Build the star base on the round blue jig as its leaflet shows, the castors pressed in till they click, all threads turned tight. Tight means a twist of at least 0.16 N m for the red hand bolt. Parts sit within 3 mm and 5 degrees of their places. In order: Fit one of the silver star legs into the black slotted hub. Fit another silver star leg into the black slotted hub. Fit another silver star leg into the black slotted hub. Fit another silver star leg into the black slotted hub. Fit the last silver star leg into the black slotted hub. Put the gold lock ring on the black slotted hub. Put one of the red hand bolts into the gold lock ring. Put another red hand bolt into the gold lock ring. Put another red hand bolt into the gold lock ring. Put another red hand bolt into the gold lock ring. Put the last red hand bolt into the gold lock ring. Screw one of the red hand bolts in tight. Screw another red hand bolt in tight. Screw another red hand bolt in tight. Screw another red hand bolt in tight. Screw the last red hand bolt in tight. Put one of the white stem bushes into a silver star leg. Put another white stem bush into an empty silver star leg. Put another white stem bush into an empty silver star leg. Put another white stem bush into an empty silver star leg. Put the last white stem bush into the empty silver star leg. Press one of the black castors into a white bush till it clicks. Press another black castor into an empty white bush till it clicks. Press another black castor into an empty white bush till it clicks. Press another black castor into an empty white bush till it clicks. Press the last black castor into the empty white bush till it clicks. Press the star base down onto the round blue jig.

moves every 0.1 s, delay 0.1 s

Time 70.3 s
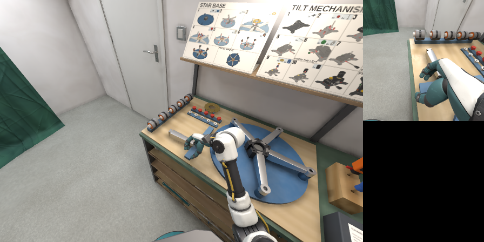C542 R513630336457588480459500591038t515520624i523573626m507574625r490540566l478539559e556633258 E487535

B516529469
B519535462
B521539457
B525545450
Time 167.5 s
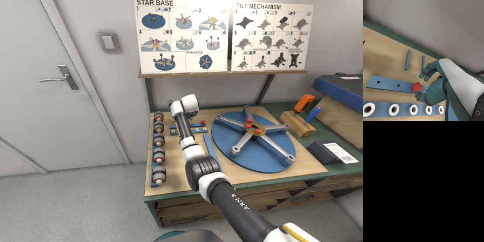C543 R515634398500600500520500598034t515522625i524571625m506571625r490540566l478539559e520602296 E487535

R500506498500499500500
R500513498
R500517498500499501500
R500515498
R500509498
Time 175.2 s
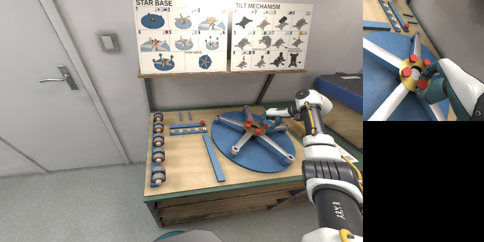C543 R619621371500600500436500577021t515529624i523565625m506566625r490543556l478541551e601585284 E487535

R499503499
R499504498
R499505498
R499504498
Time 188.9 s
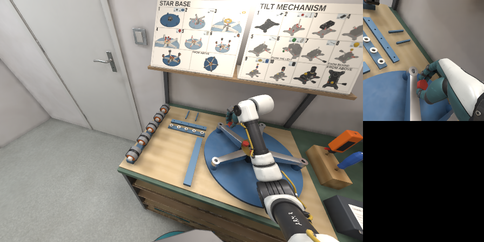C543 R570619373500600499488501599020t515530624i523564625m506565625r490543556l478542551e578612282 E487535

R499499499
Rt501514496i499493498e499496497
Rt501516495m500492497e498493496
Rt502517495i499492498e498491495
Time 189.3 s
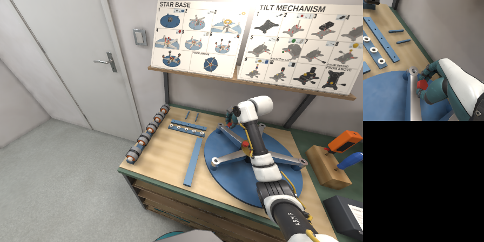C542 R570621374499600499488501599020t515529624i523564625m506565625r490543556l478542551e578613282 E487535

Re497491494
Re497489494
R500499499t501516495i499493498e496487493
Rt501515496e496486493
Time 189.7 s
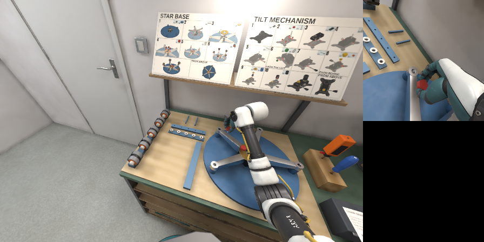C541 R570627377500600499488500599020t515530624i524563625m506565625r490543556l478542551e576615283 E487535

Rt501514496i499494498m499493497e495485493
Re495484493
Rt502513496e495483493
Rt502514496e495482493
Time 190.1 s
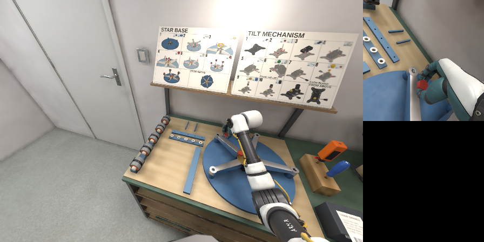C539 R569636380500600499488501599020t514529624i524563625m506565624r490543556l478542551e573619283 E487535

Rt502516495i499493498m500492497e495482493
Rt501517495e495481494
Re495481494
Re495481495
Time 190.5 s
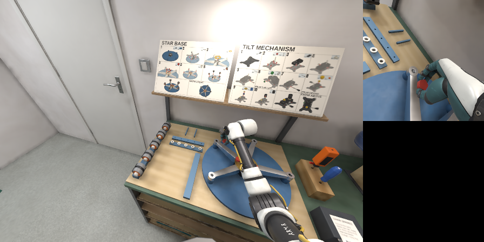C538 R568646383499600499488501599020t515530624i524563625m506565624r490543556l478542551e570621284 E487535

Re495481495
Re495480496
Re495479496
R499498499e495479497
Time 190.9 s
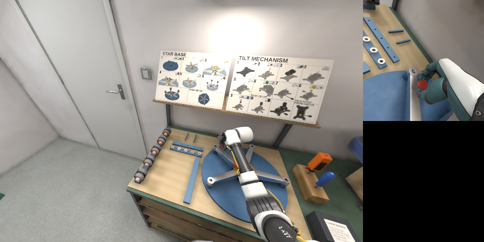C537 R567655386499600499488501599020t515530624i524563625m506565624r490543556l478542551e567623284 E487535

Rt502515495e495479497
Re495479498
Re496480498
Rt501517495i498492498e497483499
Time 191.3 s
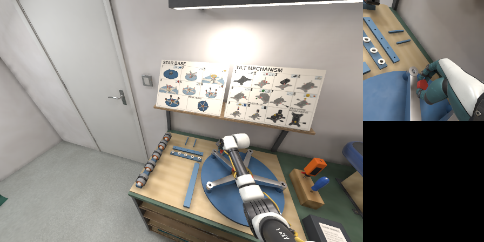C536 R567665388499600499488501599020t515530624i524563625m506565624r490543556l478542551e564624285 E487535

Rt501518494i498491497m500491496e498487499
R499498499t501519494e499490500
R499497499t502518494e499492500
Rt502519494e500494500
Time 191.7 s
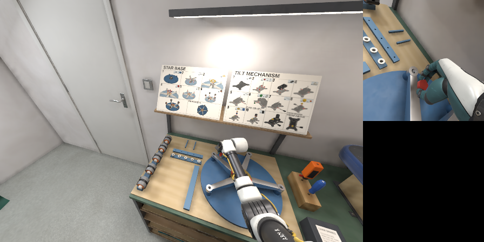C536 R567671388499600499488501599019t514530624i523563625m506565624r490543556l478542551e563624285 E487535

hold
Rt502520494m500490497
hold
Rt502519494
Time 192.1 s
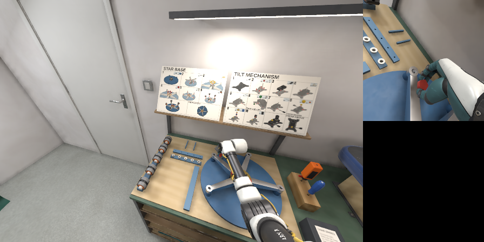C536 R567672388500600499488501599019t514530624i523563625m506565624r490543556l478542551e562624285 E487535

Rt502517495m500491497
Rt502516496i499493498m500492497
Rt502514496
R504495495500499500500t502514496i499494498m500493497
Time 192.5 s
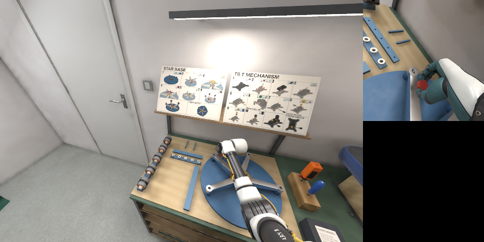C536 R567672388500600499488501599020t514530624i524563625m506565625r490543556l478542551e562624285 E487535

R510493490500497500500t501513496
R520490481500495500500t501512497i499495499m500494498
R529488473500493500500
R536486468501491500500
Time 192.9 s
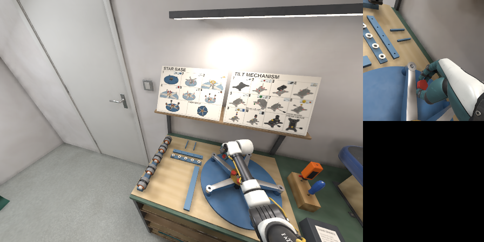C536 R573669383500600499483501599020t515529624i524564625m506565625r490543556l478542551e568624282 E487535

R538485467501491500500
R538486467500491500500t501510497m500494498
R538490466500490500500i499495498m500495498
R536501467500490500500t501509498i499496499
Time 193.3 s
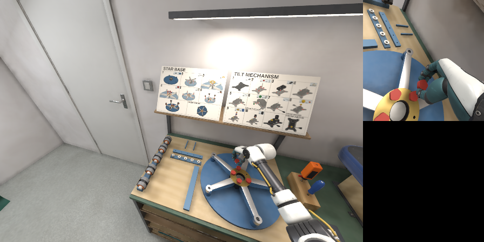C536 R588665370500600500471500596020t515529624i524564625m506565625r490543556l478542551e589619269 E487535

R533513470500491500500t501510498
R523519479499494500500t501514496i499494498m500493497
R513518488
R505512495500499500500t501513496
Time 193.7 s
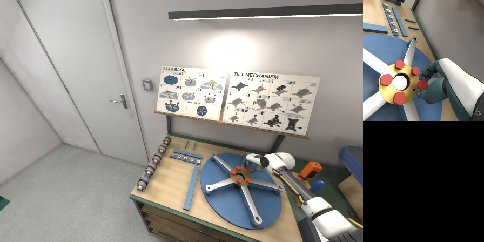C536 R599670360500600500460500592020t515529624i523563625m507565624r490543556l478542551e604608260 E487535

R501505498
Rt501514496
Rt502516495i499493498m499492497
Rt502517495
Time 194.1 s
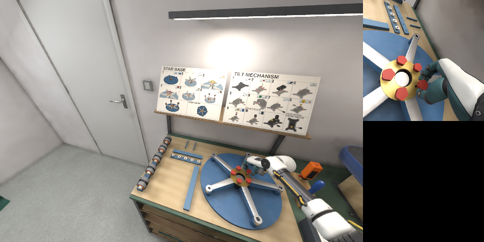C536 R601673359500600500460500592020t515529624i523563625m507565624r490543556l478542551e604609259 E487535

hold
hold
R498498500
hold
R498498500
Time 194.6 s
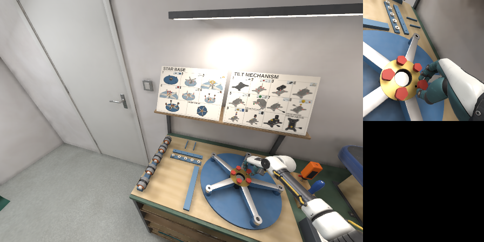C536 R601673359500600500460500592020t515530624i524563625m506565624r490543556l478542551e604609259 E487535

hold
hold
R498500499
R497502499500500501500
R497504499
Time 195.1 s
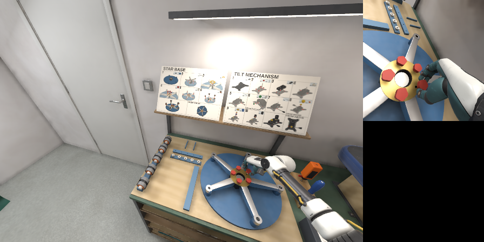C536 R600673359500600500460500592020t515530624i524563625m506565624r490543556l478542551e604609259 E487535

R499504499
R499505499
R499505499
R499504500
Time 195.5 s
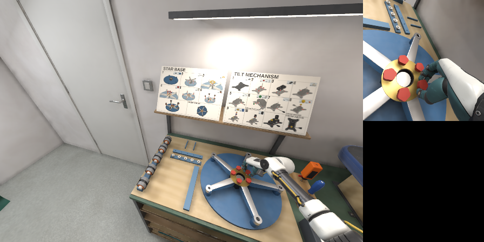C536 R600676359499600500460500592020t515530624i524563625m506565624r490543556l478542551e602611260 E487535

R499503499
Rt501515496
hold
hold
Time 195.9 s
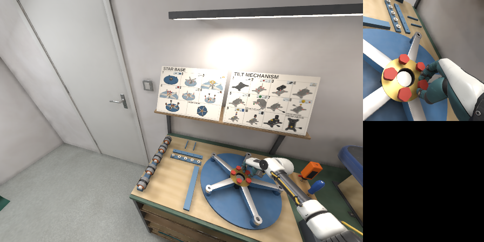C536 R600677359499600501460499592019t515530624i524563625m506566624r490543556l478542551e601612260 E487535

R499500499499514500500
R499500500499528500500
R499500499499537499500t501514495i499494498
R499500499500540499500
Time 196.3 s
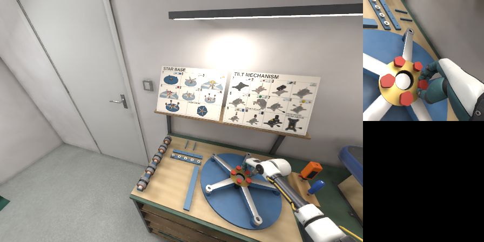C536 R600677359499600500483500599019t515530624i524563625m506566624r490543556l478542551e600614258 E487535

R499501500500542500500t501513496
R500500500500545500500t501515496i499492498m500490497
R500500500499548500500t502520494i498491498m500488496
R500500499499551499500t502521493i498490497
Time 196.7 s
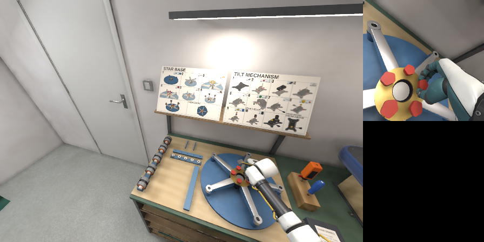C536 R600677360499600500541500591019t515530624i524563625m506566625r490543556l478542551e591623256 E487535

R501500499499552499500t501518494i498491497m500489496
R501500499499552499500t501515495i499493498m500491497
R501500498499552499500t500514496i499494498m500492497
R501500498499552499500t500513496i499495498
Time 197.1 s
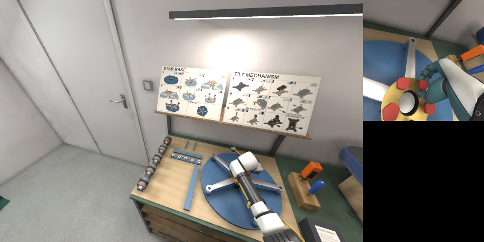C536 R601677360499600500591501542019t515530624i524563625m506566625r490543556l478542551e574629266 E487535

R501500497499551500500t500512497i499495499m500493498
R501499497499551500500i499496499
R500499497499550500500m500494498
R500499496499535499500t500505498i500498499m500498499
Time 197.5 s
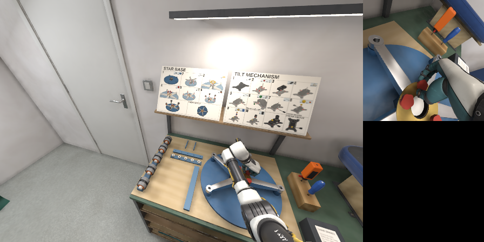C536 R601677360499600501596501472020t515529624i524563625m507565625r490543556l478542551e562624285 E487535

R499499496499516499500t500499500i500501500m500501500
Rt500498500i500503500m500503500
Rt500497500i500504500m500504500
R499498499500500500500
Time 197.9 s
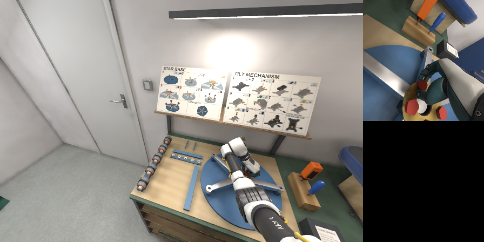C536 R601677359500600500587500451025t515526624i524565625m507567625r490543556l478542551e559618293 E487535

Rm499500500
R499497500m500499500
Rt500499500i500501500m500500501r500499502l500500502
R500490499i500502500r500498506l501498505
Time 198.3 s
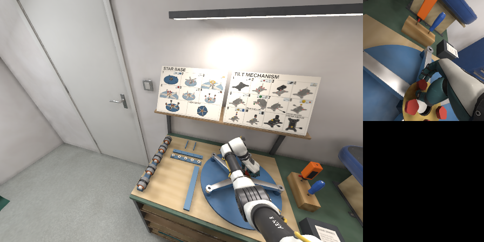C536 R601677360500600500587500451028t515525624i524567625m507568625r490543556l478542551e559618294 E487535

R500482498r500499505l501496505
R500480498i500502501r500499503l501498505
R499485497500498500500r500498503l500500503
R499491498500484500500r500498503l500500503
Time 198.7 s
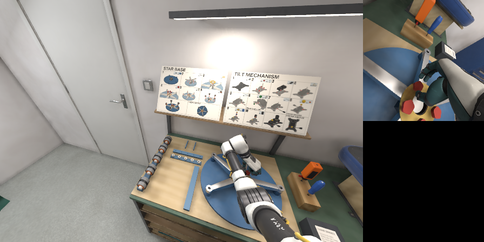C536 R601672359500600500587500451030t515524624i524570625m507569625r490541561l479539557e560619293 E487535

R500496498500466500500m500501500r500499503
R500499498500455500500
R500498498501451500500r500501501
R499498499501451500500r500501501
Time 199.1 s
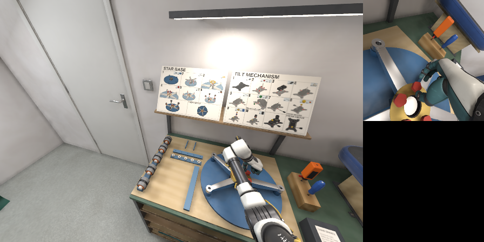C536 R601671359500600499600500497031t515524624i524570626m507570626r490539565l479539559e565625282 E487535

R499498499500451500500
R499498500500451500500
R499498500500451501500
R499498500501451501500
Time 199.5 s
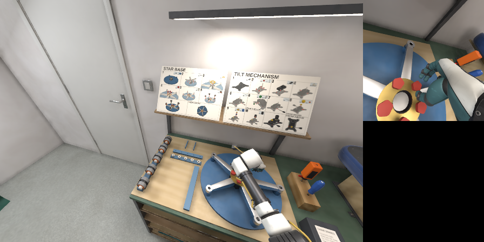C536 R601670359500600499579500562031t515524624i524570626m507570626r490540566l479539560e578628265 E487535

R500498499501452501500
R500498499501467500500
R499498500501486500500
R499499500500497501500
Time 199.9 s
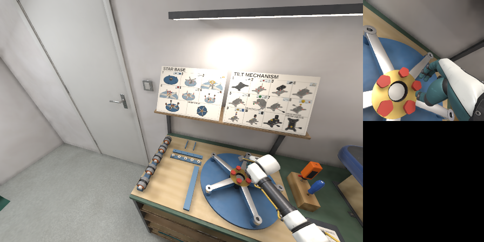C536 R601670359500600500535500594031t515524624i524570626m507570626r490540566l479539560e594620256 E487535

R499499500
hold
R500501500
R499507500
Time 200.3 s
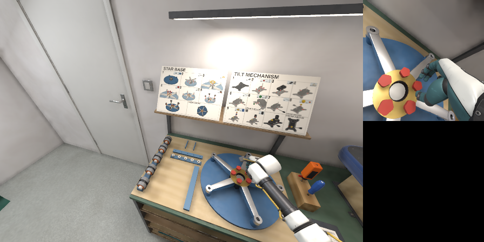C536 R601670359500600500534500594031t515524624i524570626m507570626r490540566l479539560e595619255 E487535

R498512501t500501500i499499500m500499500
R498513501
R499511500500494499500i500499500
R499505499500479500500
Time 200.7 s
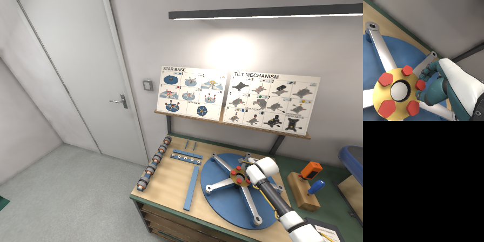C536 R600675360499600500533501594030t515525624i523569626m507569625r490540566l479539560e592622256 E487535

R500501499500465500500
R500497500501460500500
R500498500501462500500
R500498500500464500500
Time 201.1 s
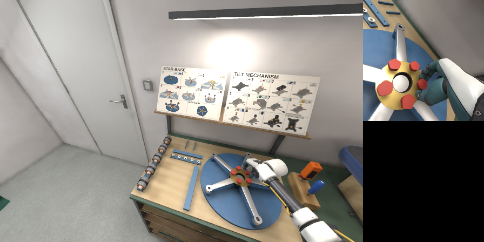C536 R600677360500600500488500599029t515525624i524569626m507569625r490540566l479539560e598616256 E487535

R499498500500463500500
R499497500500463500500
R499497500500463501500t500502500i500496500m500496500
R499497500500463501500t500504500i500495500m500495500
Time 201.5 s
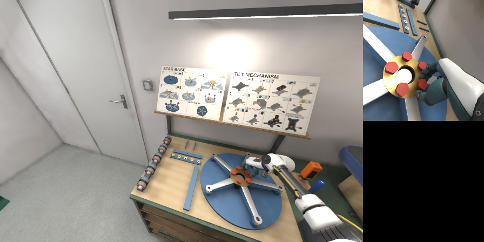C536 R601677360500600499441501581029t515525624i524569626m507569626r490540566l479539560e600611264 E487535

R498498500501463500500
R498498500501464500500i499497499m500499499
R498497499500474500500t501511497i499493498m499495498r500500498l500501498
Rt502520493i498489496m499491496r500500497l501500497
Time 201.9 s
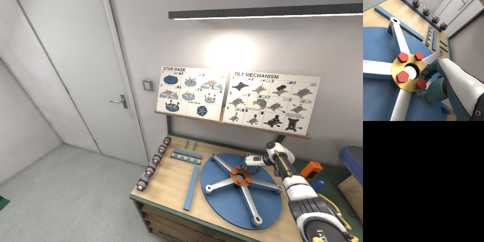C536 R601677360499600500409499542023t515527624i524566626m507565625r490540566l479539559e593608280 E487535

R498498498500508499500t502524491i498488496m499491496l501501497
R499498498500525499500t502523492m500493497r500500497l501501497
R499498497500534499500t502525491i498487496m500492497r500500497
R499498498500537500500t503522493i499489497m500493498l500500498
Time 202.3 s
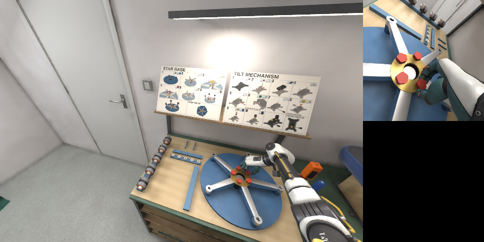C536 R601677360500600500418500557019t514529624i524564625m506562624r491540562l479540556e594609278 E487535

R498498498500538500500r500500497l500500498
R498498499500538500500t504518495i498491497m500494498l500500498
R498498499500537500500t504513496i498493498m500495498r499501497l500501498
R498498499501537500500t505510498i498495499m501497499l500501498
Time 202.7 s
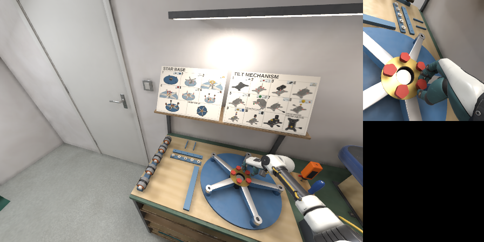C536 R601677360499600499458501591019t512529624i524564625m506563625r491540558l479540553e600611263 E487535

R498498499501537499500t505508498i499496499m501498499
R498498500500539499500t504507499m500499500r500501499l500501499
R498498500500541499500r500502499
R498498500500544499500t502511498i499494499m500496499
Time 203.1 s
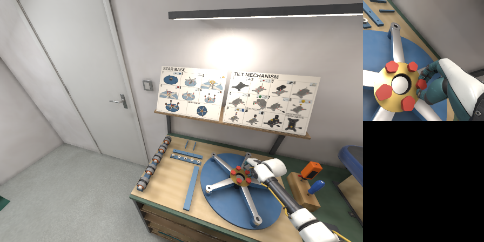C536 R600677360499600499509501600021t514528624i524564625m506564625r490541556l478542551e597617256 E487535

R498499500500548499500t502511497
R499499500500552499500t502509497i499494498
R499499500500554499500t503507498i499495498m500497499
R499498500500554499500t503505499i499496499m500498500
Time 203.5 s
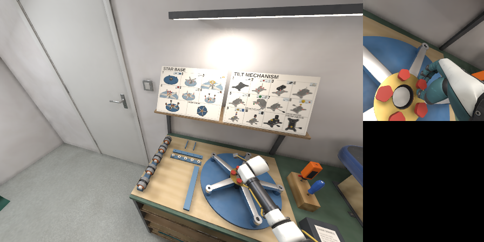C536 R601677360499600500570501572020t514529624i524564625m506564625r490543556l478542551e583627259 E487535

R499498500499554499500t502507498m500497499r500500501l500499501
R499498500499554499500t503512497i499493498m500495498
R499498500499554499500i499494498
R499498500499552499500m500496499r500501499l501500499
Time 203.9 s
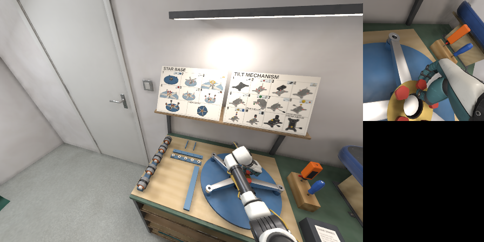C536 R601677360499600500600501505020t515529624i524564625m506564625r490542557l478541552e567628275 E487535

R499498500499549499500
R499498500500541499500t502508498i499496499m500497499l500500499
R499497499500525499500t501502500i500499500m500499500r500499500l500500501
R498498499500506500500t501498500i500501500m500501500r500499501
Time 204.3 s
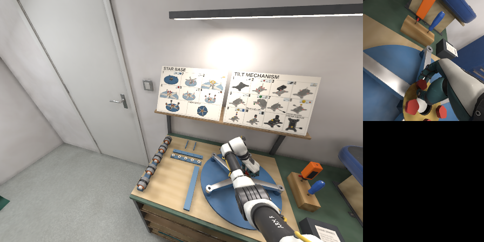C536 R601677360500600500584500445020t514529624i524564625m506564625r490543556l478541551e559617295 E487535

R499498499500484500500t501496500i500503500m500503500l500500501
R499498499500468500500
R499498498500458500500t500499500m500501499
R499498498500452500500
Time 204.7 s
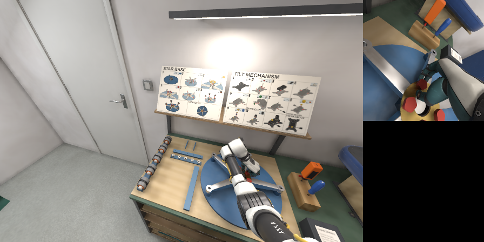C536 R601677360500600500595500469027t515525624i524567625m506568625r490542557l478541552e560621290 E487535

R500498498501448500500
R500498498501447500500i500501500
R499498499501447500500m500501500r500499502l501498502
R499498499500447500500t500499501r500497504l500499503
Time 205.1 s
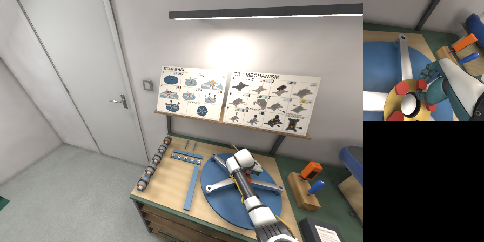C536 R601677360500600500592500540027t515526624i524568626m506568625r490542557l478541552e570629271 E487535

R500498499500447500500i499501500m500501501r500499506l500500504
R500499499500447501500t500499500r500500504l501500503
R500499499501449501500r500501503l501500502
R500498500501455501500r500500502l500500502
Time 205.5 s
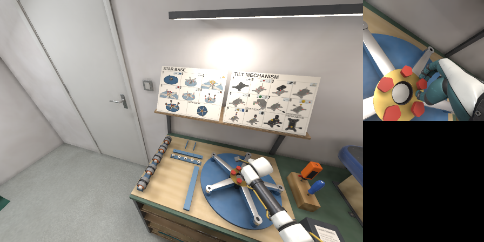C536 R600677360500600499539501592029t515525624i524569626m506569626r490541563l478540557e587625257 E487535

R500498500501459501500r500500502l500500502
R500497501500461501500r500500502
R501498500500463501500
R501498500500464501500l500499501
